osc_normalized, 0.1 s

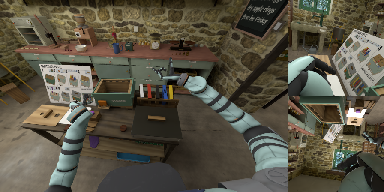R 534 -153 1324, 74 34 58, -1 87 -50, 60, tips 13 -11 103, 13 88 104, 5 36 63. L 497 302 1132, 83 -11 -54, -13 -99 0, 53, tips 13 5 105, 13 -84 105, 5 -37 62. Base. Head -6 45. Camera 76 -11 1566, 70 -8 -71, -11 -99 0

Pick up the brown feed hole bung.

[0.033, 0.227, -0.268, 0.209, 0.304, -0.007, -0.49, 0.000, 0.000, 0.000, 0.000, 0.000, 0.000, 0.000, 0.000, 0.000, 0.000, 0.000, 0.000, 0.000, 0.000, 0.000, -0.32, 0.000, 0.000, 0.000, 0.000, 0.000, 0.000, 0.000, 0.000, 0.000, 0.000, 0.000, 0.000, 0.000, 0.000]
